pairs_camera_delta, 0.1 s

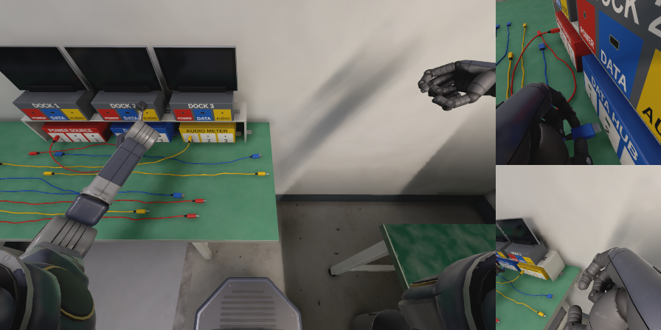R 384 -145 436, -81 46 36, -19 -79 58, 11, tips 17 29 107, 18 66 108, 6 43 74, -10 40 66, -22 39 60. L -414 -78 772, -2 10 99, 100 1 2, 5, tips 18 -32 106, 18 -60 108, 6 -44 63, -10 -42 56, -22 -42 51. Base. Head 0 54. Camera 1411, 0 -59 -81

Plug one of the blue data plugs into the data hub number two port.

R: position x=+0 y=+0 z=+0 grip=+1 thumb thumb_x=+0 thumb_y=+0 thumb_z=+0 index index_x=+0 index_y=-1 index_z=+0 middle middle_x=+0 middle_y=+0 middle_z=+0 ring ring_x=+0 ring_y=+0 ring_z=+0 little little_x=+0 little_y=+0 little_z=+0 | L: position x=-1 y=-2 z=+2 rotation rx=+0.0 ry=-0.3 rz=-0.4 grip=-5 thumb thumb_x=+0 thumb_y=-3 thumb_z=-1 index index_x=+1 index_y=+6 index_z=-3 middle middle_x=+0 middle_y=+0 middle_z=-1 ring ring_x=+0 ring_y=-1 ring_z=-1 little little_x=+1 little_y=+1 little_z=+1 | base forward=+0 left=+0 turn_left=+0.0 | head pan=-0.2 tilt=-0.1
